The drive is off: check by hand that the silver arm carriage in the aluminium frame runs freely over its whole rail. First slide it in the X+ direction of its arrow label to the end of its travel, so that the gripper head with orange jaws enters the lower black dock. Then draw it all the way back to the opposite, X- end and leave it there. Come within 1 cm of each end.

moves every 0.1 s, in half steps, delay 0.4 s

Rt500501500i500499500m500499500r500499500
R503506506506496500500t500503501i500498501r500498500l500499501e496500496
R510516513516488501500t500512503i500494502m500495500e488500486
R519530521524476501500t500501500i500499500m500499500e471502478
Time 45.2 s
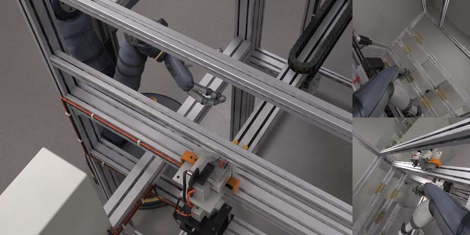C558 R508760438594531516502540408096t515488623i521606624m504606625r487607622l472604602e434811459 L579776529533509406406495467096t515512623i521394624m504394625r487393622l472396602e486813609

R529544528532464498500t500497499i500501500e449504473
R537558533528456491500e419510475
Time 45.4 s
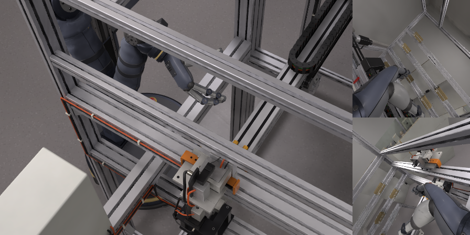C558 R508760439594531516502540408096t515489623i521605625m504606625r487606622l472604602e434811459 L579776529533509406406495467096t515512623i521394624m504394625r487393622l472396602e486813609

R542570535517454480500e404518496
R494498500501498499500
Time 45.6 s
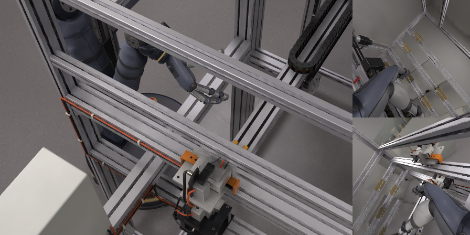C558 R509762441592530524507547412093t515495625i521602626m504603625r488605622l472603603e433811458 L579776529533509406406495467096t515512623i521394624m504394625r487393622l472396602e486813609

hold
hold
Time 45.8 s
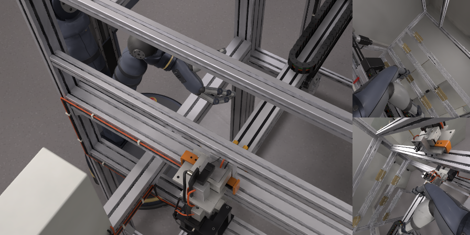C558 R513766444589527537517555418096t515491624i521601626m504604625r487605622l472603603e429811455 L580776530533509406406495467096t515512623i521394624m504394625r487393622l472396602e486813609

hold
hold
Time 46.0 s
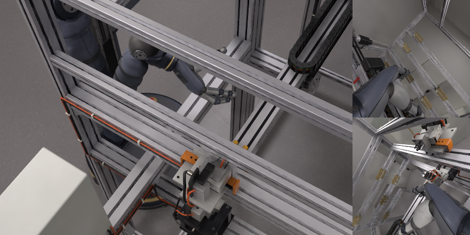C558 R512766444589527537517555418096t515490624i521602625m504604625r487605622l472603603e428811455 L580776529533509406406495467096t515512623i521394624m504394625r487393622l472396602e486813609

Re506502508
Re520506528
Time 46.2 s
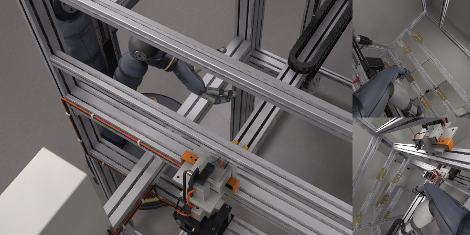C558 R512766444589526538518555419096t515490623i521602625m504604625r487605622l472603603e428811455 L580776529533509406406495467096t515512623i521394624m504394625r487393622l472396602e486813609

Re532508547
Re535504553
Re526502542
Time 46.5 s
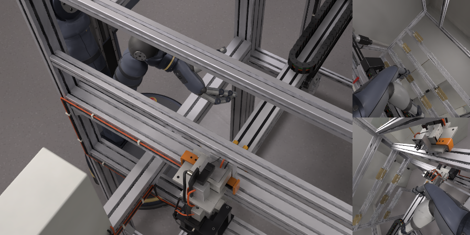C558 R512766444589526538518555419096t515490623i521602625m504604625r487605622l472603603e428811455 L580776529533509406406495467096t515512623i521394624m504394625r487393622l472396602e486813609

R500500500500502500500 L500500500
hold
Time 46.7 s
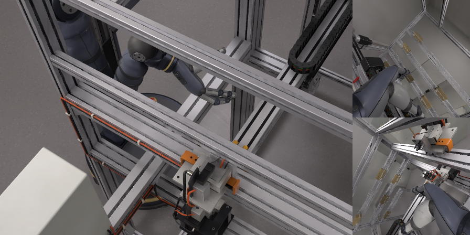C558 R512766444589526538518555419096t515490623i521602625m504604625r487605622l472603603e430812458 L579776529533509406406495467096t515512623i521394624m504394625r487393622l472396602e486813609

hold
hold
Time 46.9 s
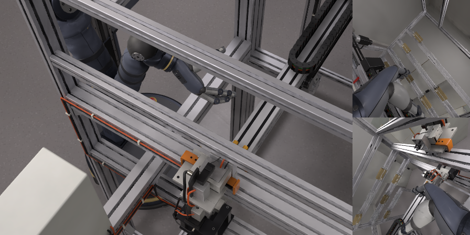C558 R512766445589526538518555419096t515490623i521602625m504604625r487605622l472603603e434813463 L579776529533509406406495467096t515512623i521394624m504394625r487393622l472396602e486813609

hold
R532514531517506488500e479512524
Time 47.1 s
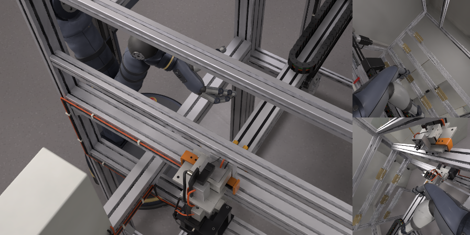C558 R512766445589526537518555419096t515490623i521602625m504604625r487605622l472603603e435813466 L580776530533509406406495467096t515512623i521394624m504394625r487393622l472396602e486813609

R559532560535512475500e457524545
R568540571543516472500e450526552
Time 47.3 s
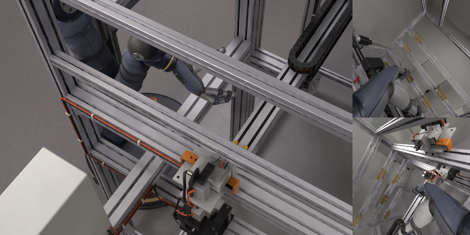C558 R512766444589526537518555419096t515490623i521602625m504604625r487605622l472603603e435813466 L579776529533509406406495467096t515512623i521394624m504394625r487393622l472396602e486813609

R564538569545518474500e459518549
R556536563545520476500e468512550
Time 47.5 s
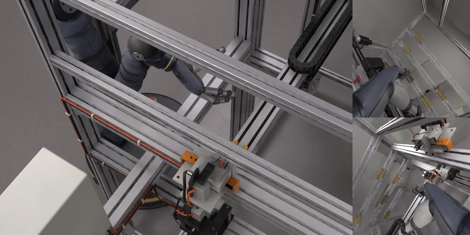C558 R513766445590525537518556419096t515490623i521603625m504605625r487605622l472603603e435813466 L579776529533509406406495467096t515512623i521394624m504394625r487393622l472396602e486813608

R545532554545522479500e480510550
R536526546545524482500e488506547
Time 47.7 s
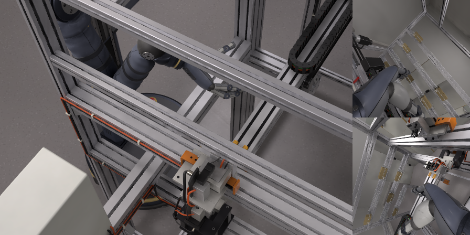C558 R520770452593510535520566427096t515490623i521603625m504605625r487605622l472603603e431815471 L579776529533509406406495467096t515512623i521394624m504394625r487393622l472396602e486813608

R528524538545522485500e489504537
R515530525543510481500e468506508
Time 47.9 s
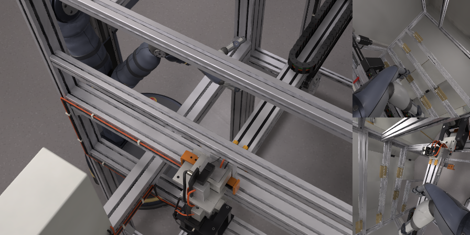C558 R525772457595500531521573435096t515490623i521603625m504605625r487605622l472603603e427817476 L579776529533509406406495467096t515512623i521394624m504394625r487393622l472396602e486813608

R502542516541498475500e442510497 L500500500
R487550504529492464500e415510502
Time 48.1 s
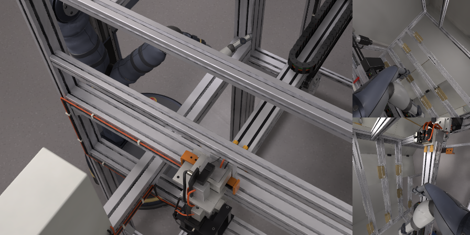C558 R531776464597485519523583448096t515490623i521603625m504605625r487605622l472603603e425818481 L579776529533509406406495467096t515512623i521394624m504394625r487393622l472396602e486813608

R479550496515490456500e405504489
R479542493488490461500e419498461
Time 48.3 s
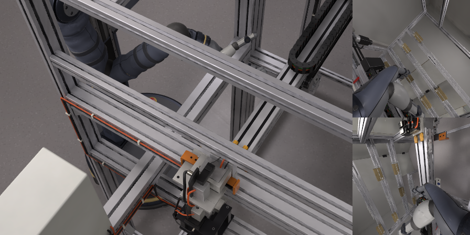C558 R534778467597477509525589461096t515490623i521603625m504605625r487605622l472603603e424818485 L579776529533509406406495467096t515512623i521394624m504394625r487393622l472396602e486813608

R484530496463494467500e444496446
R492522500446500473500e468496458
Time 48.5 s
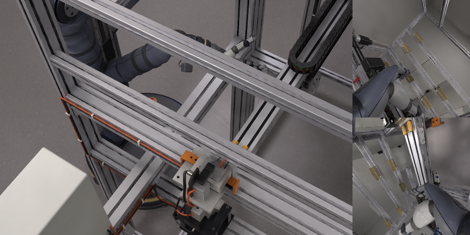C558 R535781468595469507531590471096t515490623i521603625m504605625r487605622l472603603e418819485 L580776529533509406406495467096t515512623i521394624m504394625r487393622l472396602e486813609

R494518503436506477500e483496478
R492512503429510482500
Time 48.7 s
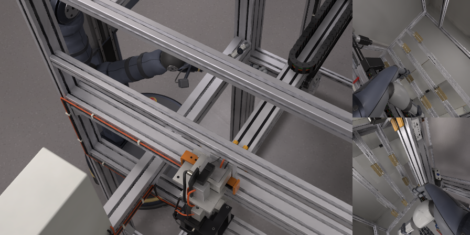C558 R532787468587451509550584478096t515490623i521603625m504605625r487605622l472603603e408820484 L579776529533509406406495467096t515512623i521394624m504394625r487393622l472396602e486813609

R490508504425512483500
R489506503425514486500
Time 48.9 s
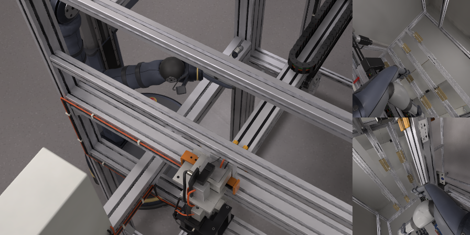C558 R530789468580444519559573465096t515490623i521603625m504605625r487605622l472603603e402820479 L579776529533509406406495467096t515512623i521394624m504394625r487393622l472396602e486813609

R492506500426516490500
R496510496425518494500
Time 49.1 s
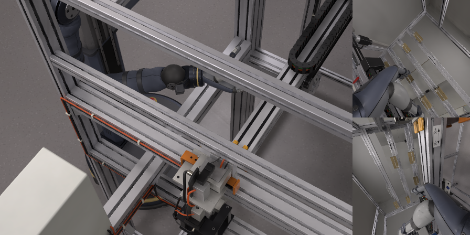C558 R529791469577444531563557447096t515490623i521603625m504605625r487605622l472603603e400819476 L580776529533509406406495467096t515512623i521394624m504394625r487393622l472396602e486813609

R501516493426520496500
R505520491428522497500
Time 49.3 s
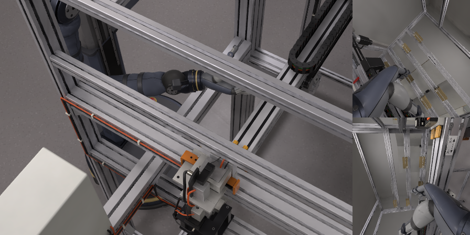C558 R528792470575449543563536431096t515490623i521603625m504605625r487605622l472603603e399819476 L579776529533509406406495467096t515512623i521394624m504394625r487393622l472396602e486813609

R510522493428524500500
R513520496429526504500
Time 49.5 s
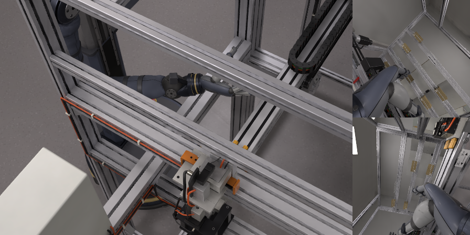C558 R527793470577460550559513420096t515490623i521603625m504605625r487605622l472603603e399819477 L579776529533509406406495467096t515512623i521394624m504394625r487393622l472396602e486813609

R514516497432528507500
R514514497435530513500
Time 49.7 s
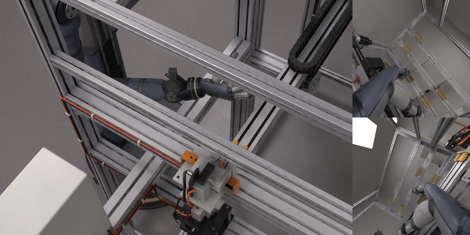C558 R528796469580473554553489416096t515490623i521603625m504605625r487605622l472603603e399819478 L579776529533509406406495467096t515512623i521394624m504394625r487393622l472396602e486813609

R514510497437530517500
R513506498438528521500
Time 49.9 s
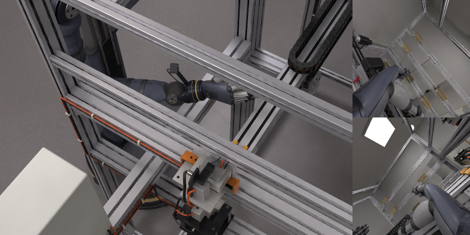C558 R529799468585488551545466417096t515490623i521603625m504605625r487605622l472603603e401820480 L579776529533509406406495467096t515512623i521394624m504394625r487393622l472396602e486813609

R510504501441526524500
R506502503447520524500
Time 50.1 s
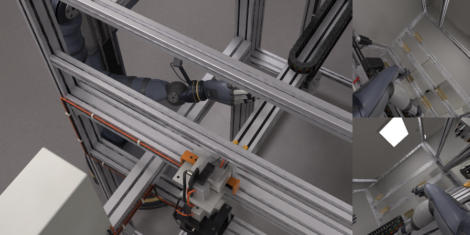C558 R531801468590503543538448424096t515490623i521603625m504605625r487605622l472603603e402820484 L579776529533509406406495467096t515512623i521394624m504394625r487393622l472396602e486813609

R503502503452514524500e490498438
R499502501464508518500
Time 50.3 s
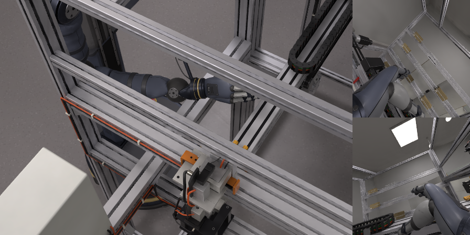C558 R533803467594518530534433434096t515490623i521603625m504605625r487605622l472603603e404820487 L579776529533509406406495467096t515512623i521394624m504394625r487393622l472396602e486813609

R496502499475504512500e493494435
R497500500486500506500
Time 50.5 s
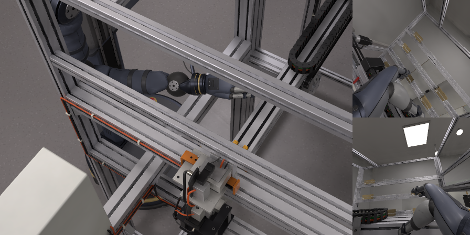C558 R533803467594529520535425443096t515490623i521603625m504605625r487605622l472603603e404820488 L579776529533509406406495467096t515512623i521394624m504394625r487393622l472396602e486813609

hold
R501500501
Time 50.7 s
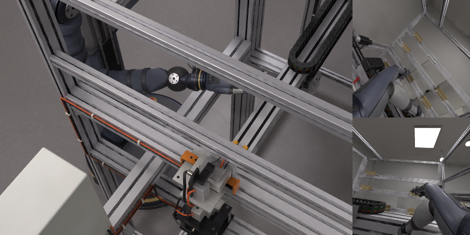C558 R534804467591541506540418458096t515490623i521603625m504605625r487605622l472603603e403820482 L579776529533509406406495467096t515512623i521394624m504394625r487393622l472396602e486813609

hold
hold
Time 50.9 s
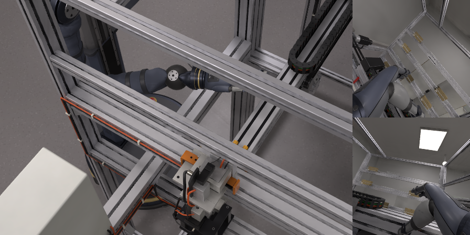C558 R533805466589545502542417464096t515490623i521603625m504605625r487605622l472603603e402819475 L579776529533509406406495467096t515512623i521394624m504394625r487393622l472396602e486813609

hold
hold
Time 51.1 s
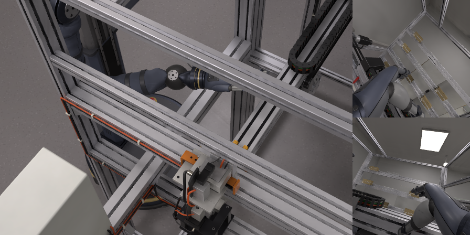C558 R533804467589545502542416465096t515490623i521603625m504605625r487605622l472603603e402819473 L579776529533509406406495467096t515512623i521394624m504394625r487393622l472396602e486813609

hold
hold
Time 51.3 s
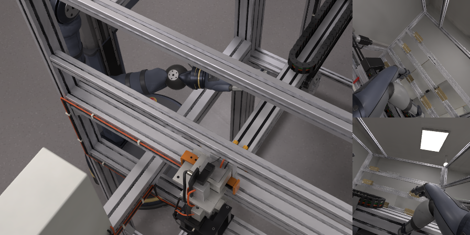C558 R533804467589545502543416465096t515490623i521603625m504605625r487605622l472603603e402819473 L579776529533509406406495467096t515512623i521394624m504394625r487393622l472396602e486813609

R486504512480490492500
R471510525460482484500
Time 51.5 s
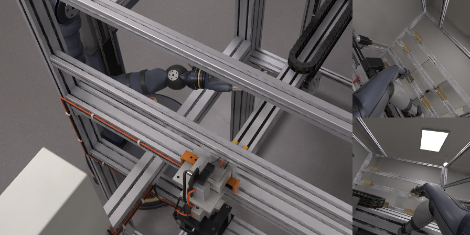C558 R533804467589545502542417465096t515490623i521603625m504605625r487605622l472603603e402819473 L579776529533509406406495467096t515512623i521394624m504394625r487393622l472396602e486813609

R454520536451484478500e486498650
R443522539450492474500e483488625
R434516528451500467500e473486577
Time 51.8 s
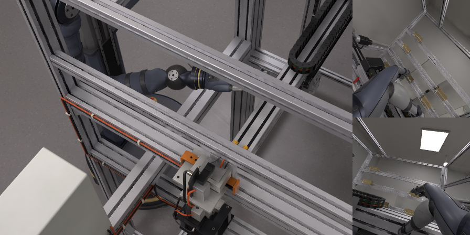C558 R533804467589545502542417465096t515490623i521603625m504605625r487605622l472603603e402819473 L579776529533509406406495467096t515512623i521394624m504394625r487393622l472396602e486813609

R431512514455504466500e465488533
R434508500463510467500e466490515
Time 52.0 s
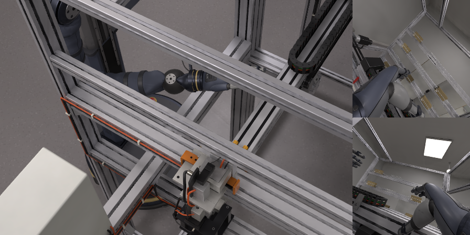C558 R531805469592540502539410480096t515490623i521603625m504605625r487605622l472603603e400820485 L580776529533509406406495467096t515512623i521394624m504394625r487393622l472396602e486813609

R439506491473516468500e473492510
R449502484484522471500e485494513
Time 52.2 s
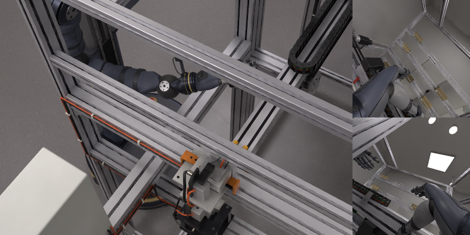C558 R526807472594534500534406494096t515490623i521603625m504605625r487605622l472603603e398818499 L579776529533509406406495467096t515512623i521394624m504394625r487393622l472396602e486813608

R461500474492524476500e493496513
R475498465504524484500e500496514
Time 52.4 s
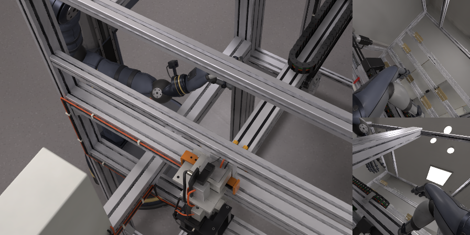C558 R517808475598518493519403514096t515490623i521603625m504605625r487605622l472603603e394817503 L580776530533509406406495467096t515512623i521394624m504394625r487393622l472396602e486813609

R486498456515526493500e502496513
R498502451524524501500e499498510
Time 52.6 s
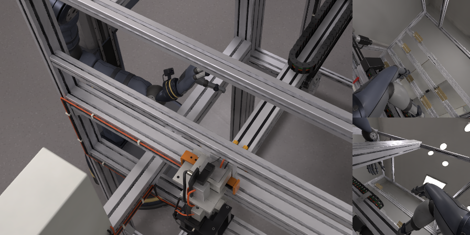C558 R510808474599505486508403524096t515490623i521603625m504605625r487605622l472603603e391816505 L579776529533509406406495467096t515512623i521394624m504394625r487393622l472396602e486813609

R506504450528522511500e496498504
R519502454532520522500e494498503
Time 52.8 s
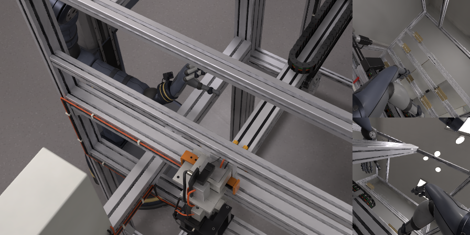C558 R507808472598497479503404527096t515490623i521603625m504605625r487605622l472603603e390815506 L579776529533509406406495467096t515512623i521394624m504394625r487393622l472396602e486813609

R529502458535516530500e499498501
R539500465536508535500e508502497
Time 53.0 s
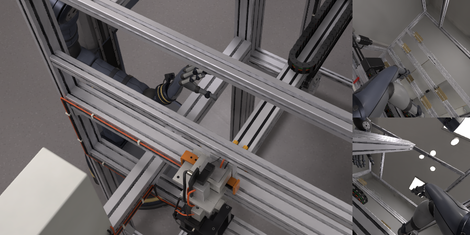C558 R504807466594494468501402522096t515490623i521603625m504605625r487605622l472603603e390815508 L580776529533509406406495467096t515512623i521394624m504394625r487393622l472396602e486813609

R545498471536502537500
R550496476535496536500
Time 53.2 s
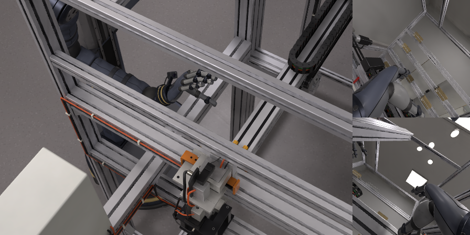C558 R505808460592501460506401511096t515490623i521603625m504605625r487605622l472603603e390815508 L579776529533509406406495467096t515512623i521394624m504394625r487393622l472396602e486813609

R553498482533492532500
R555502483533484523500
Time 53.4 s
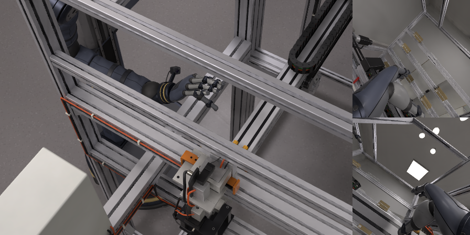C558 R507809456589511456514401502096t515490623i521603625m504605625r487605622l472603603e390815508 L579776529533509406406495467096t515512623i521394624m504394625r487393622l472396602e486813609

R551506485531478516500e525518391
R531504488519484510500e511510414
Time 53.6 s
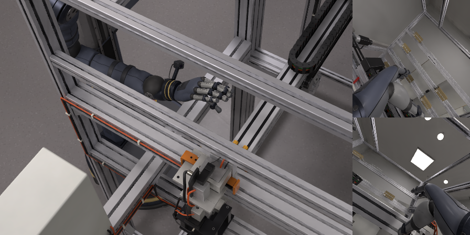C558 R512810452584533458530406485096t515490623i521603625m504605625r487605622l472603603e392815507 L579776529533509406406495467096t515512623i521394624m504394625r487393622l472396602e486813609

hold
hold
